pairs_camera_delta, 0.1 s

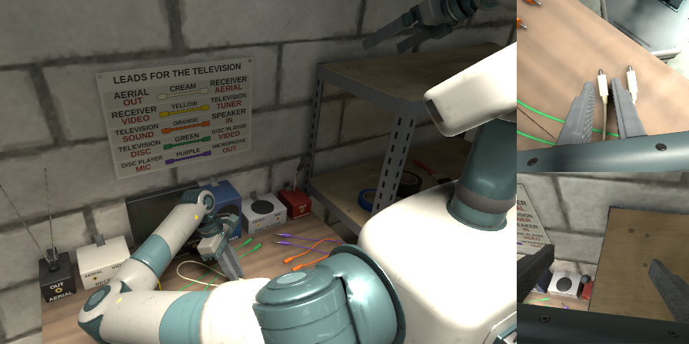R 326 -325 926, -53 16 83, 82 -14 55, 128. L -61 299 1036, 37 85 37, -28 49 -83, 23. Base. Camera 817, 3 -85 -52

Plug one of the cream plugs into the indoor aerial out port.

R: position x=+0 y=+0 z=+0 | L: position x=+1 y=+3 z=+1 rotation rx=+0.1 ry=+0.0 rz=+0.0 | base forward=+0 left=+0 turn_left=+0.0
